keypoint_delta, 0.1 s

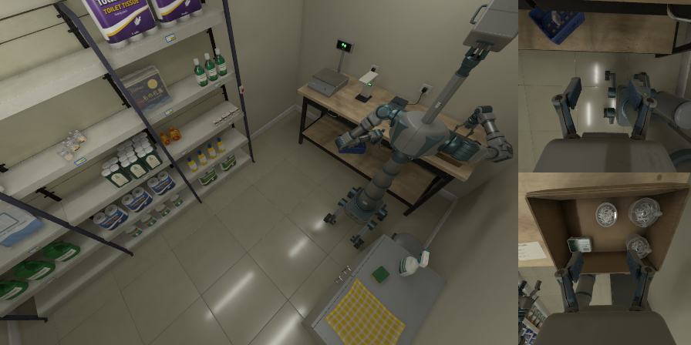R 1417 1260 1142, 5 100 5, 67 0 -74, 72. L 915 1489 1270, 33 90 29, 67 0 -75, 76. Base. Camera 2365, -7 82 57, 100 8 0

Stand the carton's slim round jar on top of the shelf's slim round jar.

R505503504499500500499500500 L504501504499501498499501498 B521500500
